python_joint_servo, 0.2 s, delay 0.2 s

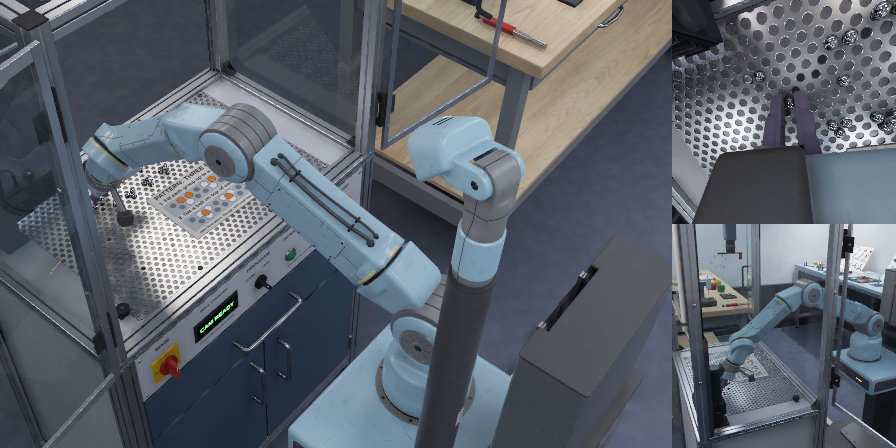R joints -7 59 0 68 -19 32 10, 791 72 816, 45 -3 -89, -5 -100 1, 11. Torso joints 459. Base. Camera -320 782 2100, 41 -54 -73, -78 -63 3
arm.servo_j([-0.117, 1.021, 0.005, 1.187, -0.337, 0.562, 0.178])
arm.gripper.move(0.011)
torso.move(0.459)
base.move(0.000, 0.000, 0.000)

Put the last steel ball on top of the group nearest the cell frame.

arm.servo_j([-0.063, 0.945, 0.062, 1.250, -0.373, 0.578, 0.151])
arm.gripper.move(0.008)
